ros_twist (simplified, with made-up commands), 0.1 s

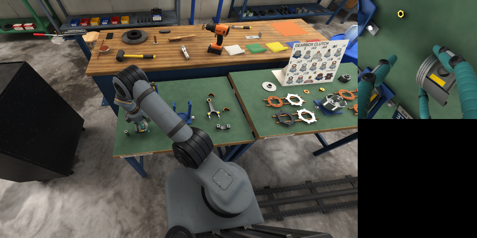R 527 299 51, 12 -21 -97, -99 1 -12, 88. Camera 10 160 860, 55 -7 -83, -12 -99 0

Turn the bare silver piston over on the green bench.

twist: {linear: {x: 0.003, y: -0.004, z: -0.032}, angular: {x: 0.92, y: 0.40, z: 0.02}}
gripper: {position: 0.080}
